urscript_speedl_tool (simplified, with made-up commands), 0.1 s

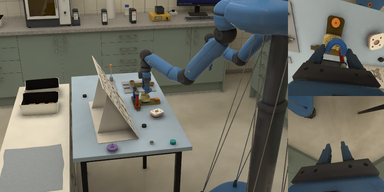R 461 957 2524, 0 100 0, -87 0 50, 33. L 12 957 2151, 0 100 0, 19 0 -98, 69. Base. Camera 1065, 0 42 91, 100 0 0

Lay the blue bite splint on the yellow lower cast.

right: speedl(in_tool([0.000, 0.000, 0.000, 0.00, 0.00, 0.00]), a=5)
right: rq_move(166)
left: speedl(in_tool([0.000, 0.000, 0.000, 0.00, 0.00, 0.00]), a=5)
left: rq_move(94)
set_base([0.000, 0.000, 0.00])
